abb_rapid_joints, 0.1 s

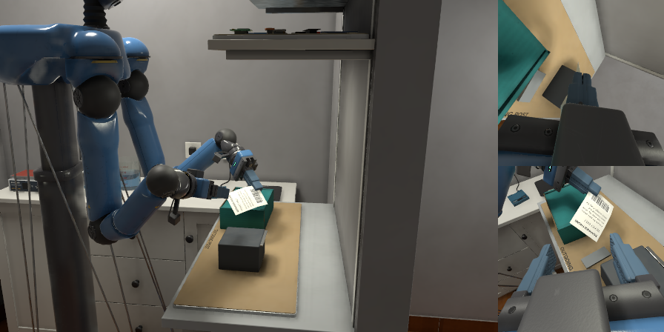R joints 44 -8 140 81 -114 -53, 368 -211 196, 48 79 -38, 86 -51 2, 76. L joints -21 8 123 31 -83 63, 504 -66 160, 43 -70 -56, 30 -48 83, 0. Torso joints 656. Base. Camera 407 -1356 562, 5 97 -25, 100 -6 0
T_ROB_R: MoveAbsJ [43.7,-7.7,139.8,80.8,-113.5,-53.2], vmax, fine, tool0;
T_ROB_R: g_MoveTo 76.5;
T_ROB_L: MoveAbsJ [-20.8,7.9,123.1,30.7,-83.0,62.7], vmax, fine, tool0;
T_ROB_L: g_MoveTo 0.0;
Set_torso [655.7];
Set_base [0.0,0.0,0.0];

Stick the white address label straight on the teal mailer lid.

T_ROB_L: MoveAbsJ [-20.0,2.6,129.4,24.0,-79.6,67.3], vmax, fine, tool0;
Set_base [-0.1,0.0,0.0];
